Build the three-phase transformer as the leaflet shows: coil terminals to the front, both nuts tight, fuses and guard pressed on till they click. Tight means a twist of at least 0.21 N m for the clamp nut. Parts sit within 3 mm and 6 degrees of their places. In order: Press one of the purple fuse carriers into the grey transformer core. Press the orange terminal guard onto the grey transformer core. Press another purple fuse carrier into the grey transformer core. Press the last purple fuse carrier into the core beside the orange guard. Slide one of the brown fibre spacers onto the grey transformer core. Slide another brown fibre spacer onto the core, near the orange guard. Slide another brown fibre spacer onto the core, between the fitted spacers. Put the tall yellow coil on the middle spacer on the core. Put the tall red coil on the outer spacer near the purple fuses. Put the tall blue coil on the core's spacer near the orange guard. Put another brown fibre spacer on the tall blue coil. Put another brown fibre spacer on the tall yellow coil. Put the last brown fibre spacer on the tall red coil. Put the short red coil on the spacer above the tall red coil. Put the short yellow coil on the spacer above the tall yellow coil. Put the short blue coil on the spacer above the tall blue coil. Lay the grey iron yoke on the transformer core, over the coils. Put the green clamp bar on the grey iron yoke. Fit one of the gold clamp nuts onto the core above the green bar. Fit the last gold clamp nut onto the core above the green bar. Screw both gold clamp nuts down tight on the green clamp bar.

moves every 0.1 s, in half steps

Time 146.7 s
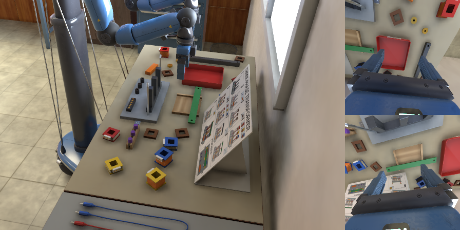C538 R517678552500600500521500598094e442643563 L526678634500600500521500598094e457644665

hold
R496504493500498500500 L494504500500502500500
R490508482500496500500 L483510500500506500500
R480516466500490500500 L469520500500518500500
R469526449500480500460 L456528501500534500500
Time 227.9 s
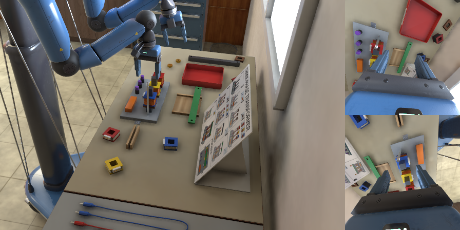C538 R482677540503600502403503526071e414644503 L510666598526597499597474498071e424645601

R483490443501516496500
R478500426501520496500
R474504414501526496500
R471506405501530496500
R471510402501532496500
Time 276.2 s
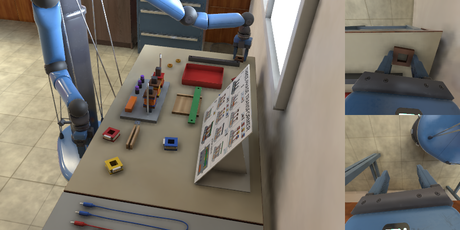C538 R414761517500600500501500600075e373697586 L603724675500600500594500465049e524660664

L500500500500500500490
hold
hold
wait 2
L499484499
L499468499
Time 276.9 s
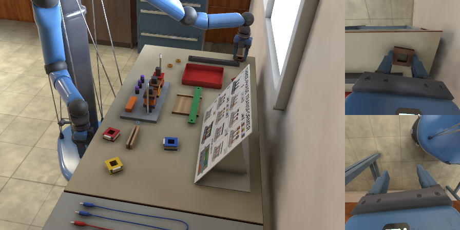C538 R414761517500600500501500600075e373697586 L603723675500600500594500465049e524660664

L500464500
L500468500
L500480500
hold
hold
L500498500
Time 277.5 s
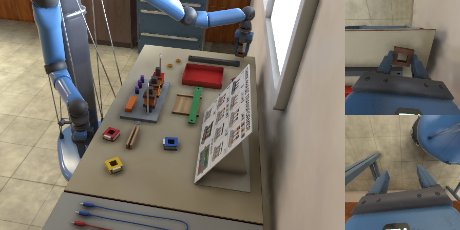C538 R414761517500600500501500600075e373697586 L603716675500600500594500465049e524660664

R500494500 L499494501
R500486500e500486500 L499486501e499488501
R499476501e500474500 L500476500e500474500
R499468501e500464500 L500466500e500464500
R500460500e500460500 L499460499e500462500
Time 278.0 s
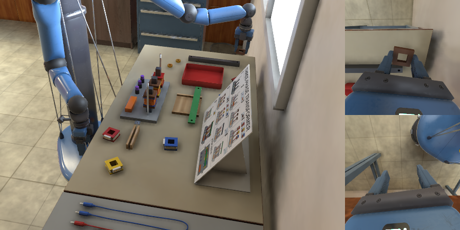C538 R414756517500600500501500600075e373692586 L603711675500600500594500465049e524655664

R500452500e500458500 L500452500e500458500
R500448500e500460500 L500448500e500458500
R500454500e500460500 L500452500e500460500
R499460499e500460500 L500458500e500460500
R499460499e500460500 L500460500e500460500
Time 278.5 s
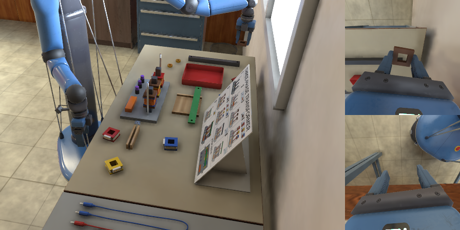C538 R414743517500600500501500600075e373681586 L603698675500600500594500465049e524644664

R500462500e500460500 L500462500e499462501
R500460500e500460500 L499460501e499462501
R500460500e500460500 L497460500e499460501
R500460500e500458500 L500458500e500460500
R500462500e500460500 L500460500e500460500
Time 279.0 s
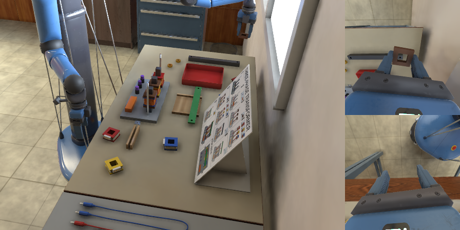C538 R414732517500600500501500600075e373670586 L603687675500600500594500465049e524633664

R500458500e500460500 L500460500e500460500
R500460500e500460500 L500460500e500460500
R500460500e500460500 L500458500e500460500
R500462500e500460500 L500462500e500460500
R500460500e500460500 L500462500e500460500
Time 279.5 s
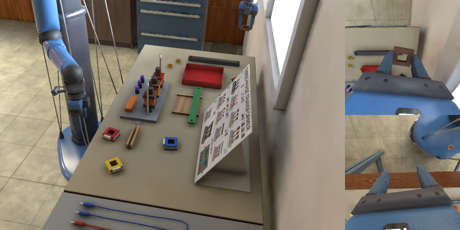C538 R414721517500600500501500600075e373659586 L603676675500600500594500465049e524622664

R500460500e500460500 L499460499e500462500
R500458500e500460500 L499456499e500462500
R499462501e500460500 L500460500e500460500
R499460501e500460500 L500460500e500460500
R500460500e500460500 L499460501e499460501
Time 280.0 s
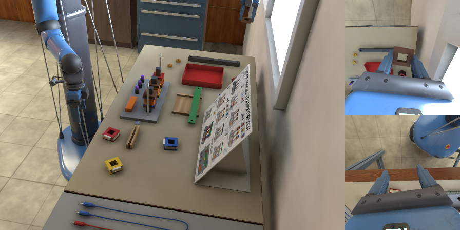C538 R414710517500600500501500600075e373648586 L603665675500600500594500465049e524611664

R500460500e500460500 L499460501e499460501
R500464500e500460500 L500462500e500460500
R499472499e500460500 L500470500e500460500
R499480499e501470499 L500480500e500470500
R500490500e500486500 L500490500e500486500
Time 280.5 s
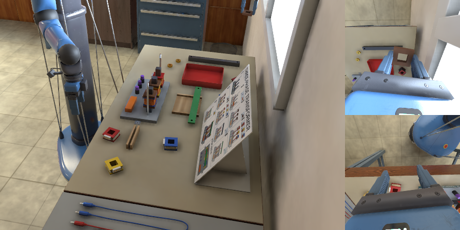C538 R414702517500600500501500600075e373637586 L603657675500600500594500465049e524600664

hold
hold
hold
R510500496 L492500489
R523502489500504500500 L482502476
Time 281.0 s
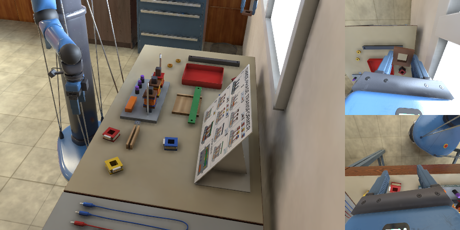C538 R416702517500600500502500600075e373637585 L602657673500600500594500465049e523601664

R535506479500510500500 L469508460
R550510471500514500500 L458510446500498500500
R562514466500522500500 L448514430
R570516462500530500500 L441518420499496501500
R572516462501532499500 L435520418499496501500
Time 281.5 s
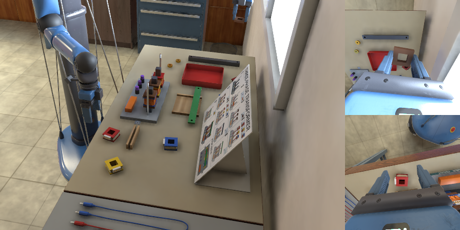C538 R431706508500600500522500598075e381639572 L589661656500600500594500467049e512615656

R571516464501530499500 L434520419500496500500
R567514468500526500500 L431522422500496500500
R557512472499518499500 L430522423499496501500
R540510480499510499500 L428520425499496501500
R527506487 L425518427499494501500
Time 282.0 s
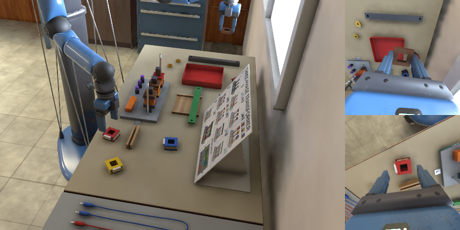C538 R446710501500600500539500592075e392637559 L570666634501600500596499470049e495627648

R514502494500502500500 L421518429499494501500
L420516430499496501500
L420516433500496500500
L420516433500494500500
L420514430499494501500
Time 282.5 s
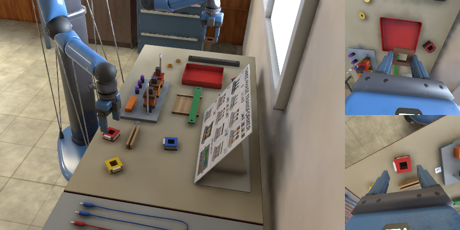C538 R448710500500600500540500592075e394637558 L548671615501600500597499476049e478634644

L421514432499494501500
L421516432
L421518432499496501500
L418520434499494501500
L415522437
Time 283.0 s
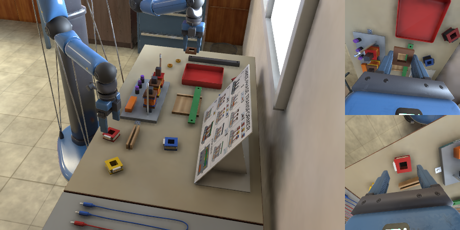C538 R448710500500600500540500592075e394637558 L526676596501600500598499480049e465637643

L414524444500496500500
L411528453500496500500
L407532463499496501500
L407534474
L418532488499498501500
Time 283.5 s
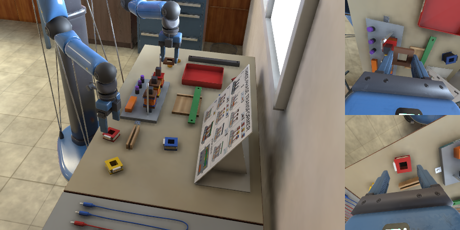C538 R448710500500600500540500592075e394637558 L501684585501600500599499483049e455639648

L431530498
R500500500 L448524504
L466516505
L484506504
hold
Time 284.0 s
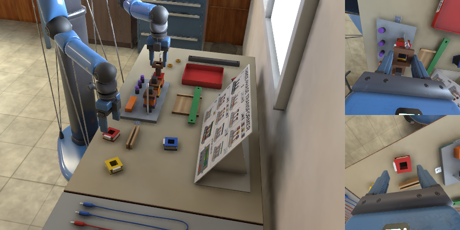C538 R448710500500600500540500592075e394637558 L491689586500600500599500484049e450639655

L501500499
hold
L500500500
L500504500
L500512497
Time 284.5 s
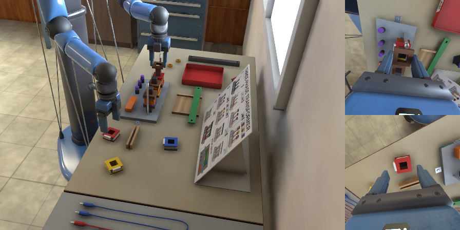C538 R448710500500600500540500592075e394637558 L491690586500600500599500484049e450639655

L500518497
L500522500
hold
L500504500
hold
hold
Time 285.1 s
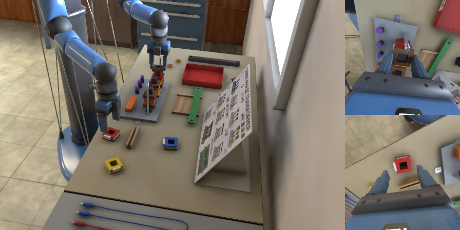C538 R448710500500600500540500592075e394637558 L491693586500600500599500484049e450639655

R500512500 L500508500
R497526500 L500516500
R497542500501500499500 L500524500
R500550500 L500528500
R500544500 L500526500
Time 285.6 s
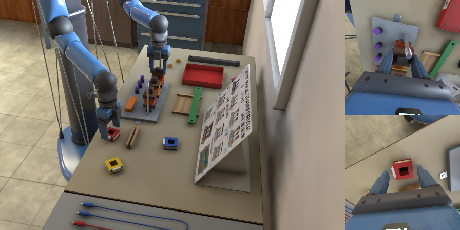C538 R447720500500600501540499592075e395637556 L491699586500600500599500484049e450639655

R500530500500500500460 L500518500500500500515
R499516501500500500460 L500508500
R500506500500500500460
hold
R500498500500500500460
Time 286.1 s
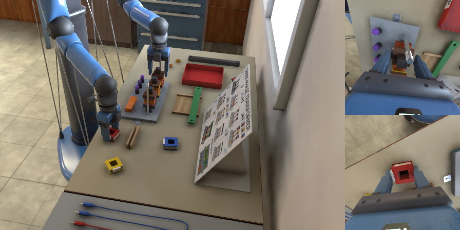C538 R447723500500600501540499592055e397636555 L491701586500600500599500484064e450639655

R500498500500500500490 L500500500
R500498500499500499490
R500498500499500499490
hold
hold
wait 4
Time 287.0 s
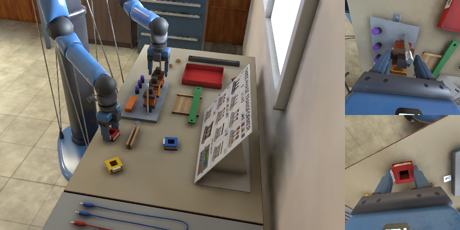C538 R447723500501600500540500592055e396636555 L491701586500600500599500484064e450639655

hold
hold
R500484500500500503500 L499486501
R500466500500502503500 L499468501
R500448503501506501500 L500448500
R501434510500512500500 L501432501500498500478
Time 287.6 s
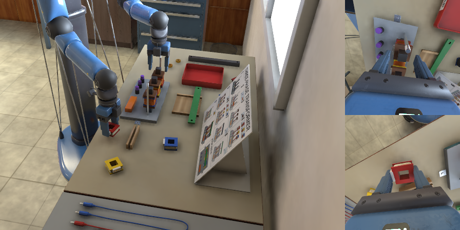C538 R447714500500600500543500590055e395637557 L491692586500600500599500484064e450639655

R508428528500530500500 L511424509500492500500
R515430550500548500500 L523424517500482500500
R522438565500564500500 L537438531500474500500
R526448575501576501500 L548458543501470501500
R528456579503580500500 L552482553501470501500
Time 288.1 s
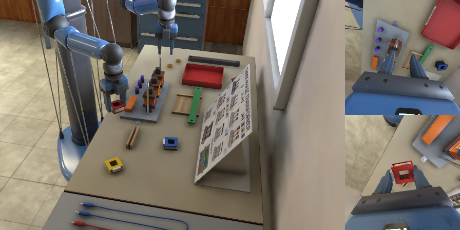C538 R453697516499600500584501554055e390638564 L500676594500600499600500505042e451639653

R529460578501580499500 L551502557501472499500
R529460581501582499500 L539520551501476499500
R529460584501578499500 L524532541501482499500
R528462579503566500500 L510534530501488499500
R525466571501552501500 L503528520
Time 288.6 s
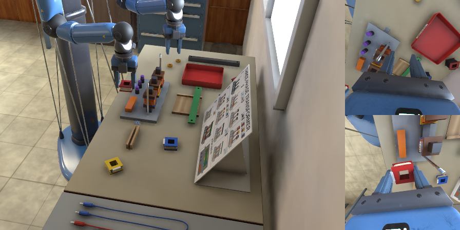C538 R460687538500600500599500489055e387639569 L507683605500600500597500522042e448639656

R518476552500532500500 L501514510500498500500
R513486535501516499500
R506494517
R501496504
hold
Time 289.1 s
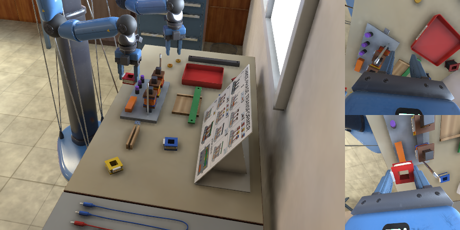C538 R462684544500600500598500478055e387639569 L507684606500600500597500523042e447639657

L500500500
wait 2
B500499503
B501497513
B502495528
B503492542
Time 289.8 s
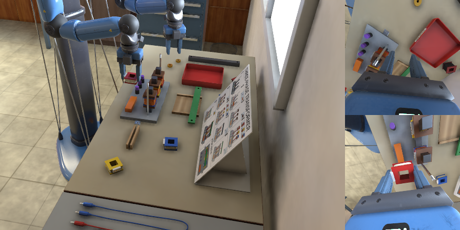C538 R465684546500600500598500482055e389639567 L508684609500600500596500527042e445639658

B504490553
B505488562
B506487568
B506486571
B505487571
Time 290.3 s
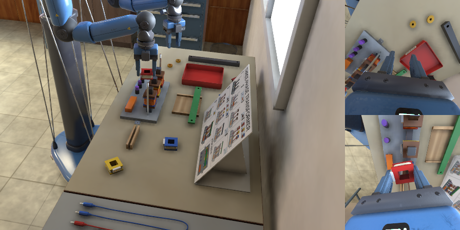C538 R481684556500600500600500506055e402639559 L507684628500600500587500549042e435639660

B505488568
B505489561
B504490552
B502493540
B502495526
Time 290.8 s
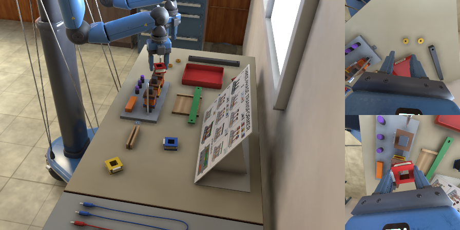C538 R492684569500600500596500527055e414639555 L502684645500600500575500566042e425639661

R499498501 B501498511
hold
hold
hold
hold
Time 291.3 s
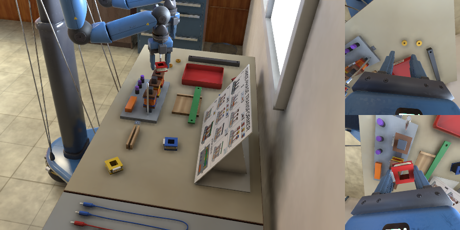C538 R493684571500600501596500529055e415639555 L502684646500600500573500568042e424639661

hold
R497502511500506500500
R496504524500514500500
R493508535500528500500
R491510542500540500500
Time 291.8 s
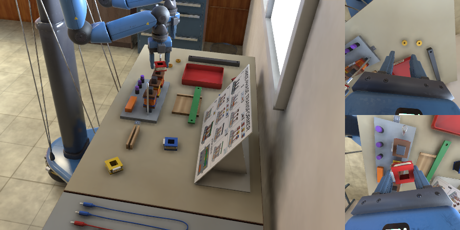C538 R492685575500600500598500517055e415639555 L502684646500600500573500568042e424639661

R491512545500544500500
R493514544500542500500
R493512535500532500500
R493508527500520500500
R496504516500510500500
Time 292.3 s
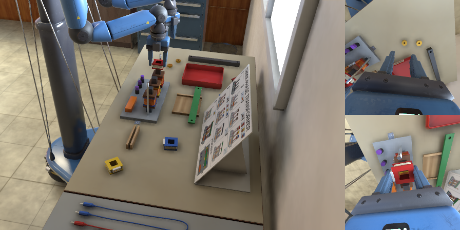C538 R490689586500600499599500485055e416639556 L502684646500600500573500568042e424639661

hold
R500498500
hold
hold
R501502499
R503506500503498500500
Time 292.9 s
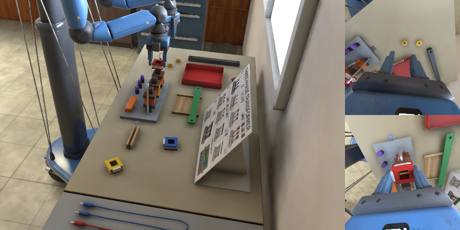C538 R490689586500600500599500483055e416639557 L502684646500600500573500568042e424639661

R501514501
R500520500
R499514499
hold
hold
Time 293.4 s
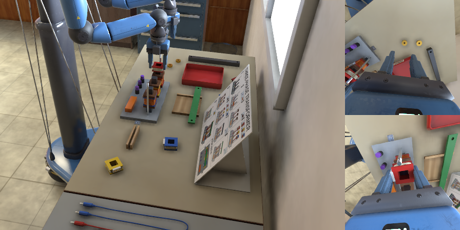C538 R490692586500600501599500484055e416639556 L502684646500600500573500568042e424639661

R500510500
R500520500
R500522500
R500520500500500500516
R500512500
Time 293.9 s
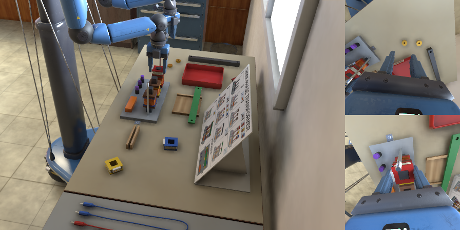C538 R490697586500600501599500484055e416639556 L502684646500600500573500568042e424639661

R500504500
hold
R500502500500500500500
hold
R500496500
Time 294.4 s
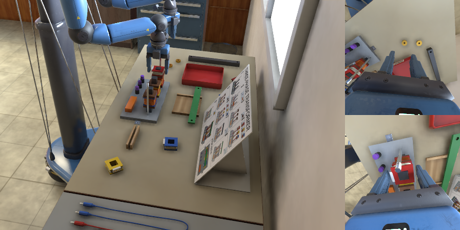C538 R490698586500600501599500484071e416639556 L502684646500600500573500568042e424639661

R500484500
R499472499
R497464497
R494462491
R489470474500496500500
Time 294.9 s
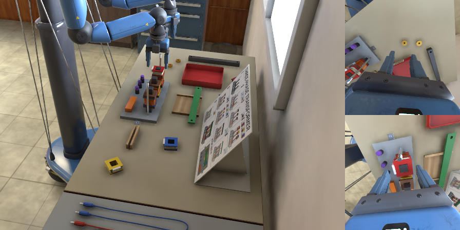C538 R489689585500600501599500484071e415639556 L502684646500600500573500568042e424639661

R478482455500488500500
R466490432500478500500
R459494416500468500500
R455498406499460499500
R455502404497452500500
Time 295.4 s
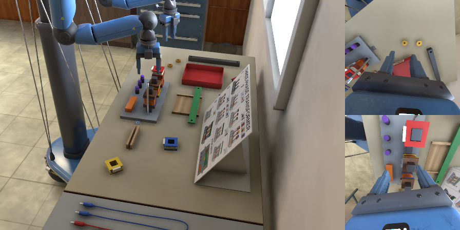C538 R479688563501600501599499513071e402639553 L501684646500600500573500568042e424639661

R457504402497448500500
R458506401497444500500
R460508399497440500500
R460508399499438501500
R462510399499436501500
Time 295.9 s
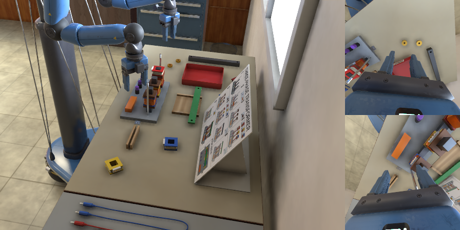C538 R468689536500600501578499563071e392637559 L502684646500600500573500568042e424639661

R468512397499434499500
R475516395497434500500
R482520394497434500504
R492524392497434500500
R501528393497434500500
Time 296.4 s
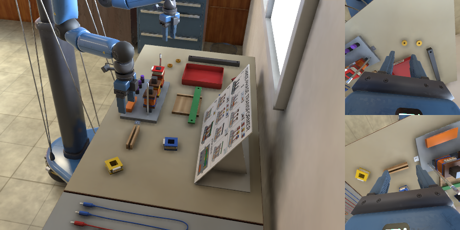C538 R463695508501600501526498597074e401638561 L502684646500600500573500568042e424639661

R502532394497436500500
R499534394497440500500
R494532394497444500500
R486530395497446500500
R482528397497452500500
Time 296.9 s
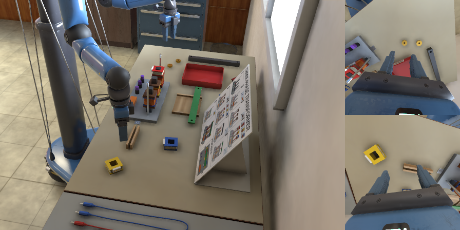C538 R461704479501600501472499596075e415638546 L502684646500600500573500568042e424639661

R481528398497458500500
R482524411499466501500
R485520425499474501500
R489516443497486500500
R492510463497494500500
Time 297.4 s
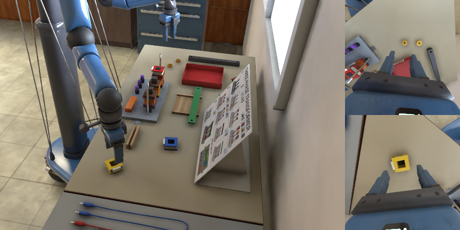C538 R457710459500600501450499587075e422635530 L502684646500600500573500568042e424639661

R494502483
hold
R500500500
hold
R500502500
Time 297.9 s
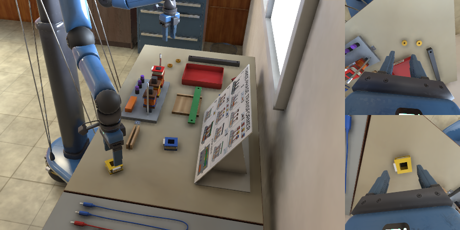C538 R457710458500600500450500586075e422634528 L502684646500600500573500568042e424639661

R500512500
R501526501
R501540501
R500548500
R500542500
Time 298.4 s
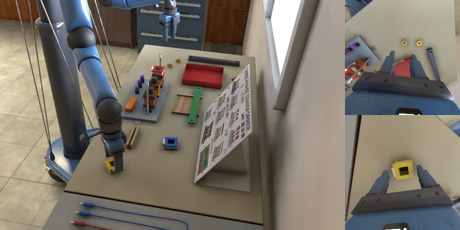C538 R457720458500600500450500586075e424633525 L502684646500600500573500568042e424639661

R500532500500500500460
R500518500499500501460
R500506500499500501460
R499500501500500500460
R500498500500500500460
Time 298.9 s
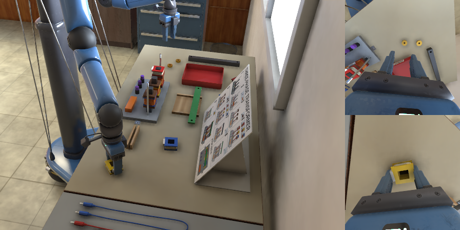C538 R457723458499600500450500586055e425632524 L502684646500600500573500568042e424639661

R500498500500500500490
R500498500500500500490
R500500500500500500490
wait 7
R499500501
hold
hold
hold
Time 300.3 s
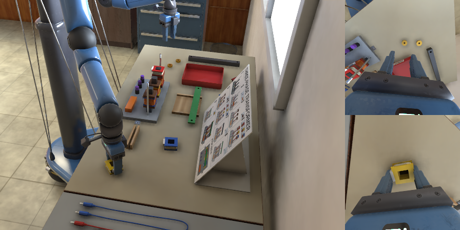C538 R457723458499600500450500586055e425632524 L502684646500600500573500568042e424639661

R499484501500502497500
R499468501
R500456500
R503452506
R513456521500504500500
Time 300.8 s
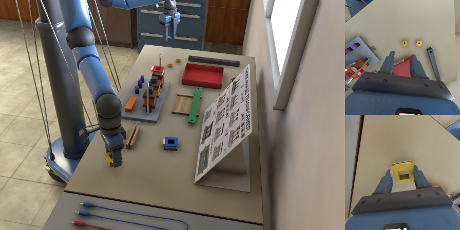C538 R457713459501600500451501587055e422634528 L502684646500600500573500568042e424639661

R524462538500510500500
R535466558500522500500
R543466572500534500500
R548464582501544501500
R550462588503552500500
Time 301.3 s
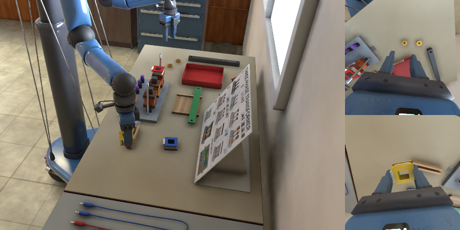C538 R468704478500600499479501598055e420637540 L502684646500600500573500568042e424639661

R553462588501558499500
R552462587501562499500
R552462587501568499500
R550462588501570499500
R550462588501572499500
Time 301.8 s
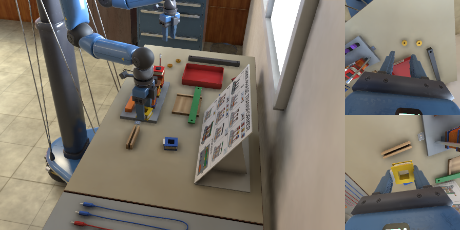C538 R482693502500600499540501592055e417638548 L502684646500600500573500568042e424639661

R549464589503574500500
R550466591503574500500
R549468592501574499500
R543474595500572500500
R535480598500570500500
